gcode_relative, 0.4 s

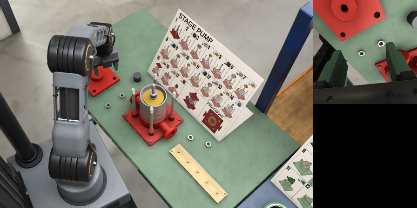R 310 360 134, 0 1 -100, 99 -14 0, 64. Base. Camera 45 -479 1254, 27 46 -85, 88 -48 2

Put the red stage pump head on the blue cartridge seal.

G91 G1 X-21.4 Y53.4 Z-55.0 A-0.3 B-0.3 C7.0 S63.7
